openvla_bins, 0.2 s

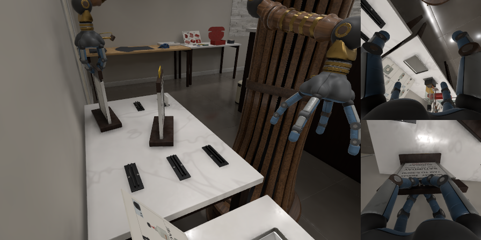R -429 -255 966, 1 90 44, -25 43 -87, 21, tips 0 -21 178, 19 -3 177, -2 21 177, -19 4 178. L 392 38 585, -19 93 30, 78 -5 62, 195, tips 0 110 179, 110 0 179, 0 -110 179, -110 0 179. Base. Camera 519, 0 -88 -47

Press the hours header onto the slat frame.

129 131 128 131 127 130 9 128 128 128 128 128 128 128 128 128 128 128 129 128 128 128 128 128 128 255 128 128 128 128 128 128 128 128 128 128 128 128 128 128 128
